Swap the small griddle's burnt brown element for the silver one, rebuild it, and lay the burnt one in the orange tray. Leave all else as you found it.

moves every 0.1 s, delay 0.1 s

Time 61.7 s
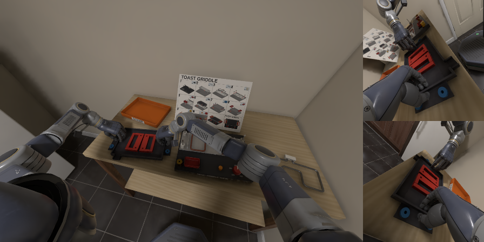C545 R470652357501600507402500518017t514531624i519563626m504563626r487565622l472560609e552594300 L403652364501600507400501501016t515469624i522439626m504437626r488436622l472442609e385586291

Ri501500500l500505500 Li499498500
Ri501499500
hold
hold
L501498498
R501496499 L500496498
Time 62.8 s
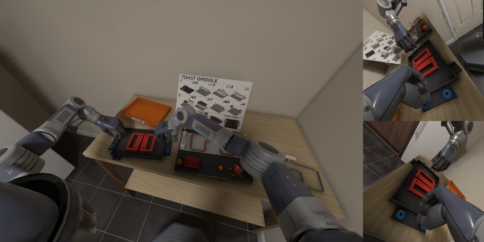C545 R470642357501600507402500518021t515529624i521565625m504565625r487566621l472567609e554591301 L403642364501600507400501501021t515471624i521435626m504435626r488434622l472433609e383582289

R501495499
hold
hold
hold
hold
R501499498 L502499498
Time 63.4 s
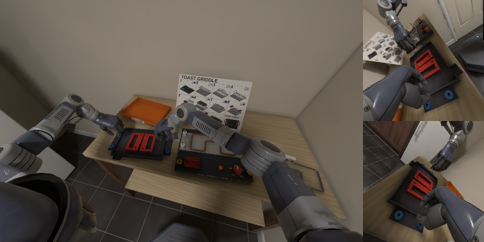C545 R470640357501600507402500518021t515529624i521565625m504565625r487566621l472567609e555590302 L403640364501600507400501501021t515471624i521435626m504435626r488434622l472433609e382581289

R502499498 L502498498
Le500496502
L501499499
hold
hold
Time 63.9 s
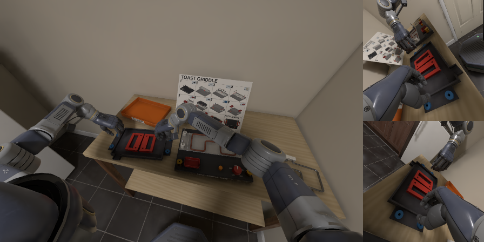C545 R470640357501600507402500518021t515529624i521565625m504565625r487566621l472567609e555590302 L403640364501600507400501501021t515471624i521435626m504435626r488434622l472433609e382580289

Rt500499501i500502501m500499500
Rt499491502i499512502m501493496r500495498l500499500
Rt499476502i497526502m502479476r501480484l503487495
Rt500466499i495534498m502478459r502474465l507474480
Rt501468497i495529496m502487461r503481454l507473461
Rm501499474r502493465l503487460
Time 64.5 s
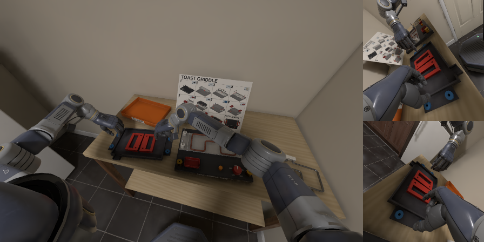C545 R470640357501600507402500518052t514502626i517595627m506542593r489542596l477547597e555590302 L403640364501600507400501501021t515471624i521435626m504435626r488434622l472433609e382580289

Rm500501488r500502483l500498474
Rm500501494r500500495l500501488
Rm500500498r500500495l500500495
Rr500501497l500499497
R502491499t500513502i500487502r500501497l500500498e501494502
